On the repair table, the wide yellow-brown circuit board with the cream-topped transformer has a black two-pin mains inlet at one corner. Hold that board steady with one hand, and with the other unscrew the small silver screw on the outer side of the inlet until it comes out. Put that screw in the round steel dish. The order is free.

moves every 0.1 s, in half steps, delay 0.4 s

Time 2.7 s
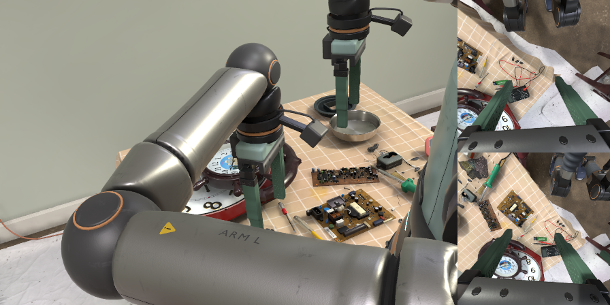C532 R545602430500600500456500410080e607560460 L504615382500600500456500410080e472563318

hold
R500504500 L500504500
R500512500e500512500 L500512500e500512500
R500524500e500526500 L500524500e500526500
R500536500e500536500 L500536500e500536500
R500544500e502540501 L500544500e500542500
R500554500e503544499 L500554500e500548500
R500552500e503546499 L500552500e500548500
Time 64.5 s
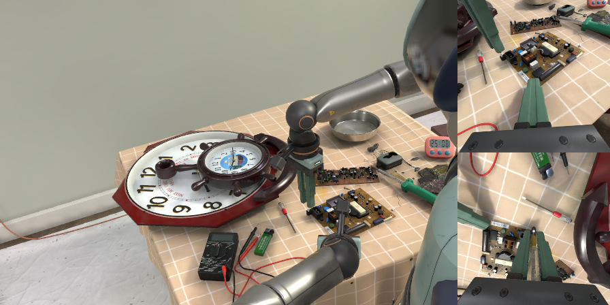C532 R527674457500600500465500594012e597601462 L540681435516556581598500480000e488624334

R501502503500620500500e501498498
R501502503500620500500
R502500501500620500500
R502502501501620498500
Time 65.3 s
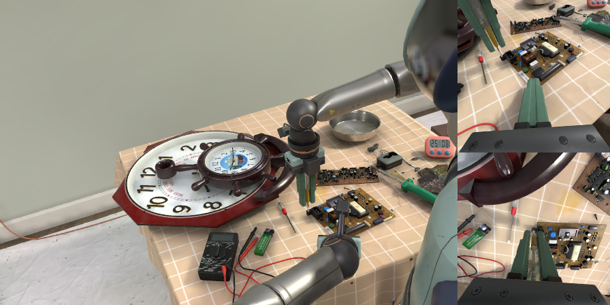C532 R528674457500600500599500514012e597601462 L540681435516556581598500480000e488624334

R502508501
R505506498
hold
R503506499501494498500
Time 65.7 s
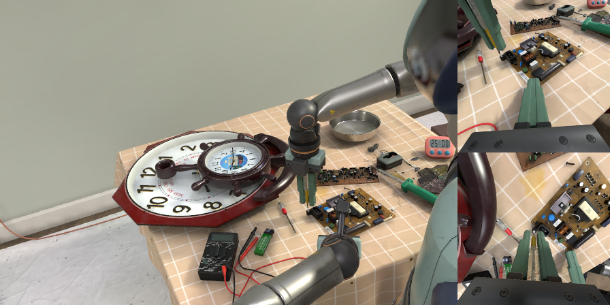C532 R528675457500600500577500436012e597601462 L541681435516556581598500480000e488625334

R500508500499482497500
R499508502498442499500
R497508501498400499500
R497508501498380499500e495498502
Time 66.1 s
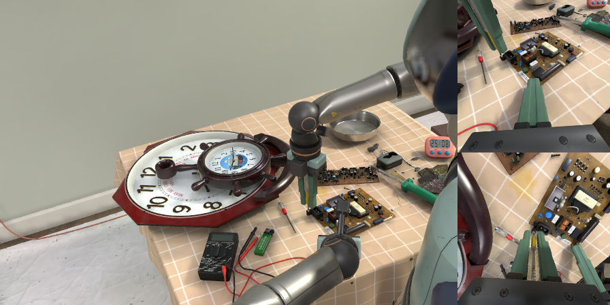C532 R528675457499600501574501433012e598602462 L541681435516556581598500480000e488625334

R497506501500378500500e497496501
R498508499500378500500
R498508499498376499500
R498508499498374499500
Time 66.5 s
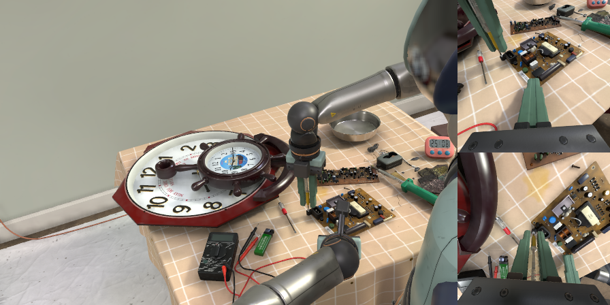C532 R528676457500600500598500478012e597601462 L540681435516556581598500480000e488624334

R500508500498376499500
R501508498498376499500e500496500 Le501502503
R501506498500376500500e500494500
R503506499500376500500
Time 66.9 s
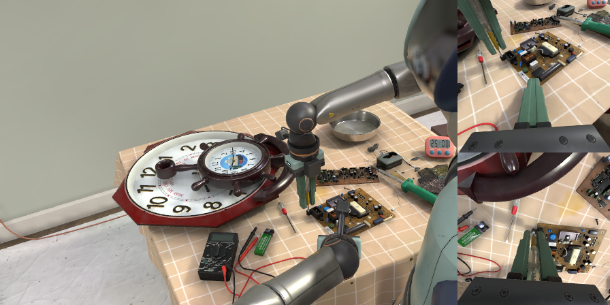C532 R527676457500600500579500562012e596602462 L540681435516556581598500480000e488624334

R503508499498376499500
R502508501498378499500
R502506501498384499500
R502506501500426500500
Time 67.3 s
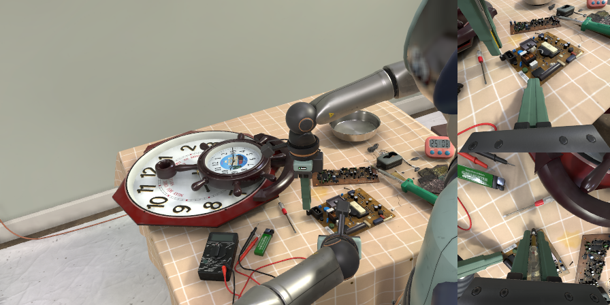C532 R527675457500600501500499600012e596601462 L541681435516556581598500480000e488625334

hold
hold
hold
R501498503501502498500
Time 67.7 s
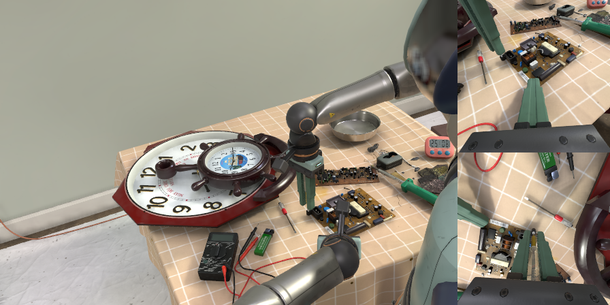C532 R527675456500600500427500568012e597602462 L541681435516556581598500480000e488625334

R501490503501516498500e498492499
R501490503500556500500e501492498
R499496502500596500500e501492498
R499500502500614500500
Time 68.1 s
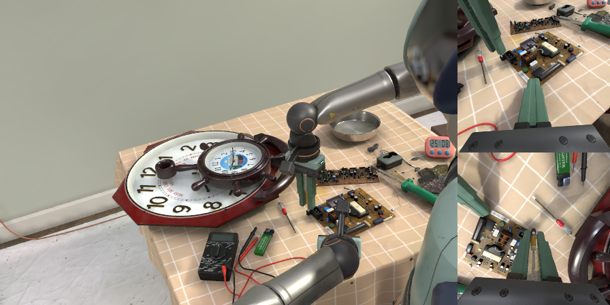C532 R527675456500600500424500565012e597602462 L541681435516556581598500480000e488625334

R497500501500618500500
R499502502500620500500
R501500504500620500500
R501502503501620498500
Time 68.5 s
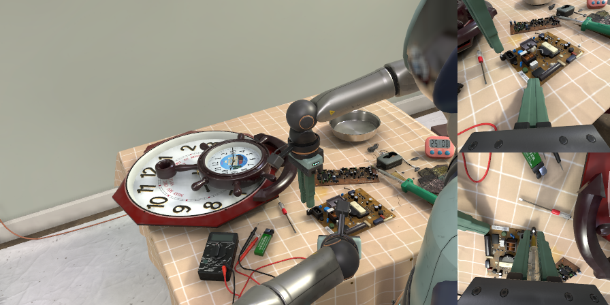C532 R527674457500600500475500597012e597600462 L541681435516556581598500480000e488625334

R501502503501620498500
R502502501502620501500e500496500 Le501498503
R502500501502618501500
R500500500500618500500
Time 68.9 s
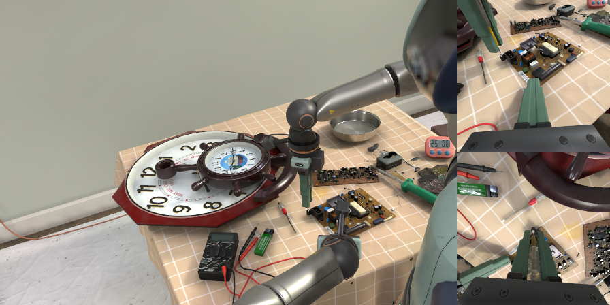C532 R527674457500600500560500580012e597601462 L541681435516556581598500480000e488625334

R502502501500618500500
R500504500500622500500
R498506499500612500500e496498499
R500508500500570500500
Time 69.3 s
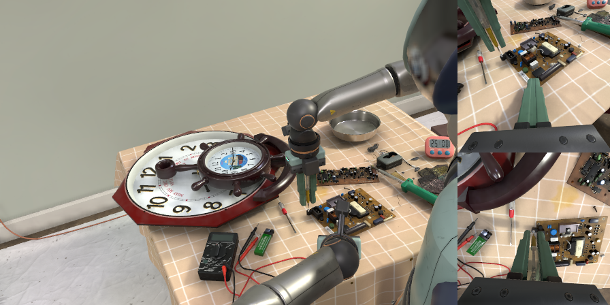C532 R528674457500600500600500503012e597601462 L540681435516556581598500480000e488625334

R502506501500524500500
R504506499
R505504498
R503506499500494500500
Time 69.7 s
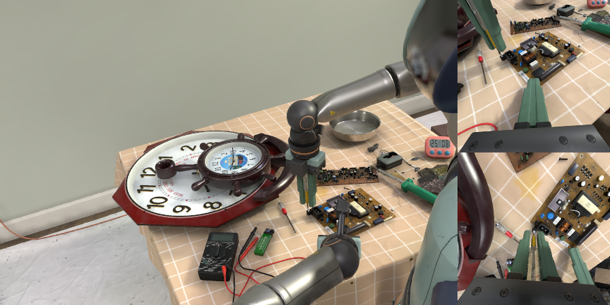C532 R528675457500600500575500434012e597601462 L540681435516556581598500480000e488624334

R500508500499480497500
R497508501499442497500
R497506501498400499500
R497506501497380501500
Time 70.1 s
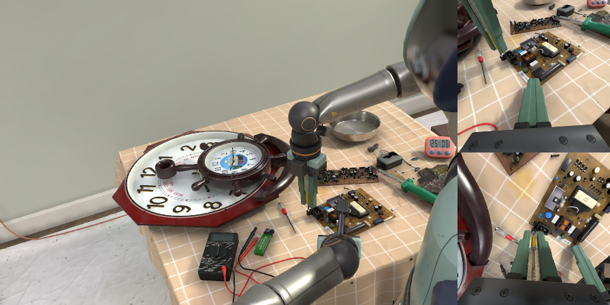C532 R528675457499600501575501434012e598601462 L541681435516556581598500480000e488624334

R498506499500378500500e497496501 Le501502503
R498506499500378500500
R498506499498376499500
R498506499498376499500
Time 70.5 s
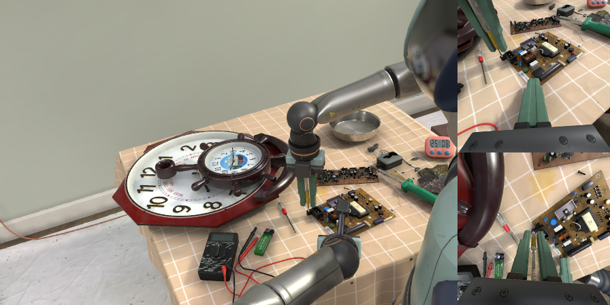C532 R528675457500600500599500489012e597602462 L541681435516556581598500480000e488624334

R500506500500376500500
R501506498499376502500e501498498
R501506498498376499500
R501506498498376499500
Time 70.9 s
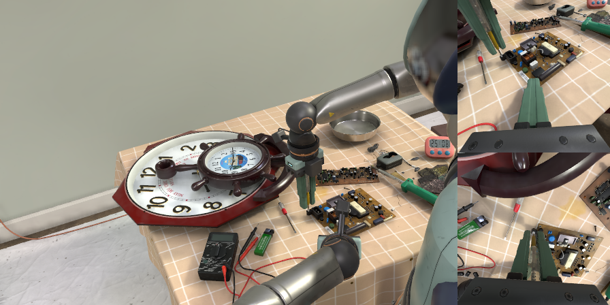C532 R527675457500600500571500570012e596601462 L541681435516556581598500480000e488625334

R503506499498378499500
R503506499500376500500
R502506501500384500500e498496499 Le501502503
R502506501500428500500
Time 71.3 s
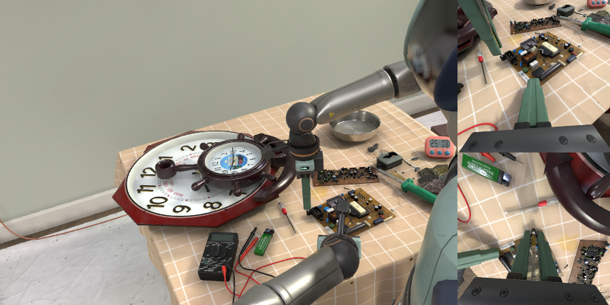C532 R527675457500600500489500599012e596601462 L540681435516556581598500480000e488624334

R501506503500470500500
hold
hold
R501498503501504498500
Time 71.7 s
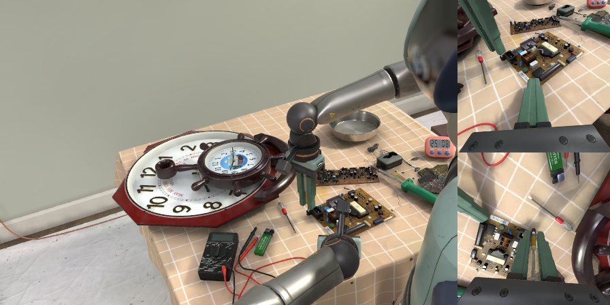C532 R527675456500600500425500566012e597601462 L541681435516556581598500480000e488625334

R501490503501518498500
R499488502500556500500
R499496502500596500500
R499502502500614500500
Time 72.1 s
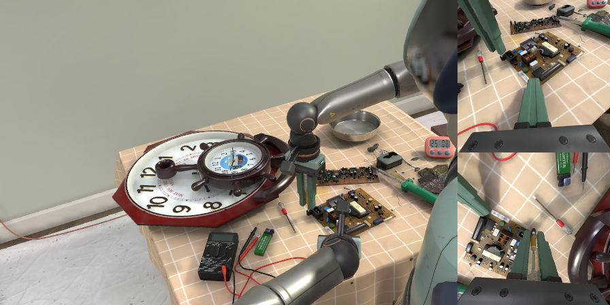C532 R527675456500600500424500565012e597601462 L541681435516556581598500480000e488625334

R499502502500620500500
R499500502500620500500e498494499 Le503500503
R501500503501618498500
R499500502503620499500
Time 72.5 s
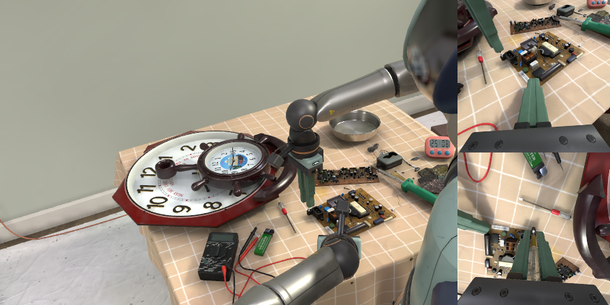C532 R527674457500600500475500597012e597601462 L541681435516556581598500480000e488625334

R501502503502620501500
R502502501500620500500
R502500501500618500500
R500500500500620500500e501496498
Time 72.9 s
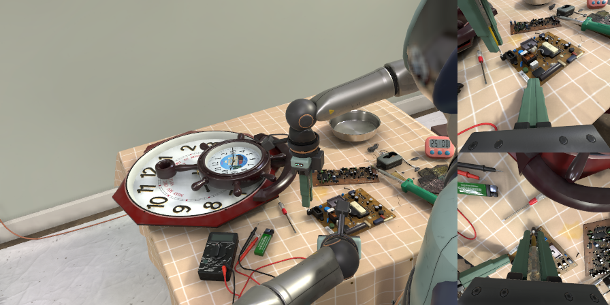C532 R527674457500600500560500580012e597601462 L541681435516556581598500480000e488625334

R502502501500618500500
R500504500500620500500
R500508500501612498500
R499508502501570498500
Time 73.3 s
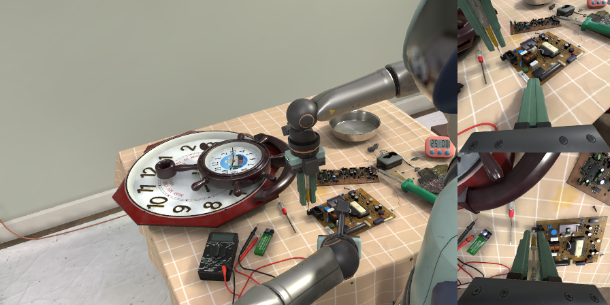C532 R528674457500600500600500503012e597601462 L541681435516556581598500480000e488625334

R502506501500526500500
R503504497
R506504496
R503506499500494500500
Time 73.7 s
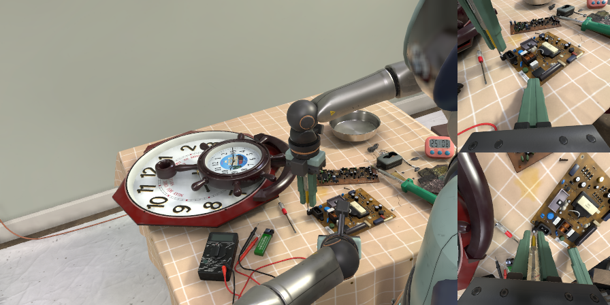C532 R528675457500600500576500435012e597601462 L541681435516556581598500480000e488625334

R499508502498482499500
R499508502499442497500
R497506501500402500500e494494500 Le499500502
R497506501500382500500
